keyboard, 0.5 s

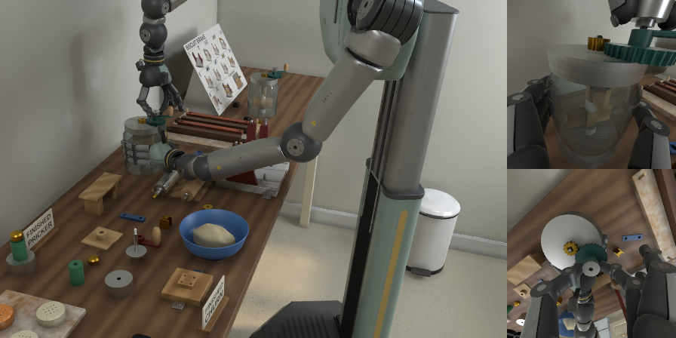R -259 598 1469, 0 100 1, 71 -1 71, 20, tips 0 -20 144, 23 77 145, 0 17 146, -23 78 145. L -294 706 1455, -68 9 73, 73 -1 69, 114, tips 0 68 145, 23 -63 147, 0 -64 147, -23 -64 147. Base. Camera 792, 3 47 88, 100 -6 0

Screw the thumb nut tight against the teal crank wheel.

R> d1 z10 thumb 0 -11 1 index 0 2 -1 middle 0 14 2 ring 0 2 -1 L> x15
